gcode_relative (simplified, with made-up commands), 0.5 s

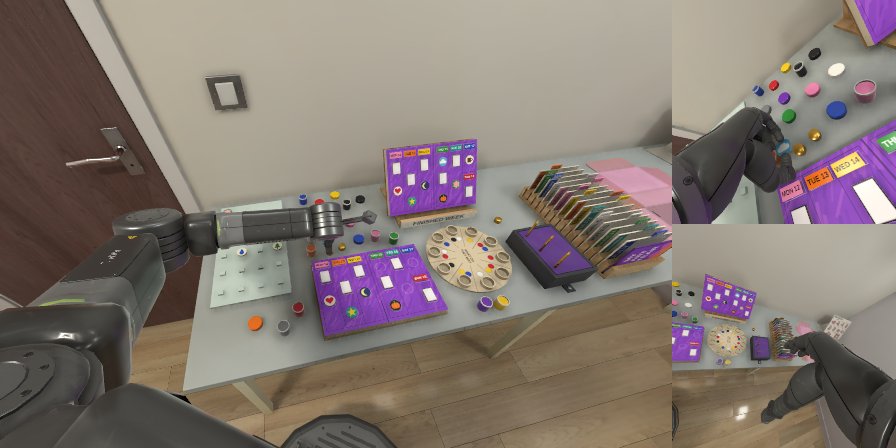R 365 -319 583, 0 0 -100, 100 0 0, 96, tips 15 -12 123, 21 106 124, 4 106 125, -13 107 122, -28 104 102. L 522 225 45, -2 -1 -100, -84 -53 2, 9, tips 17 -30 106, 18 -64 108, 7 -43 73, -10 -40 65, -21 -39 59. Base. Head 20 46. Camera 75 28 643, 64 24 -73, 35 -94 -1

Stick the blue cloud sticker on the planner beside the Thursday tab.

T1 G91 G1 X0.2 Y-0.9 Z-0.3
T2 G91 G1 X-4.7 Y-115.6 Z-2.7
